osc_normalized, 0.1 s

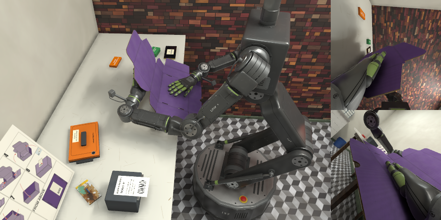R 376 -5 745, 39 51 -76, 21 76 62, 31, tips 56 104 74, 27 144 96, 4 155 100, -17 148 94, -40 126 81. L 472 146 1006, -54 -59 60, -53 79 30, 29, tips 55 -104 74, 27 -144 96, 4 -153 102, -18 -145 97, -41 -125 82. Base. Camera 54 1082 1711, 26 -69 -68, -94 -33 -2

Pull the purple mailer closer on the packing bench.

[-0.021, -0.004, -0.005, -0.024, 0.086, -0.004, 0.42, 0.009, 0.001, 0.003, -0.003, -0.006, 0.004, 0.000, 0.000, 0.000, 0.000, 0.000, 0.000, 0.000, 0.000, 0.000, 0.000, 0.000, 0.000, 0.000, 0.000, 0.000, 0.39, -0.013, -0.009, 0.000, 0.000, 0.000, 0.000, 0.000, 0.000, 0.000, 0.000, 0.000, 0.000, 0.000, 0.000, 0.000, 0.000, 0.000, 0.000]
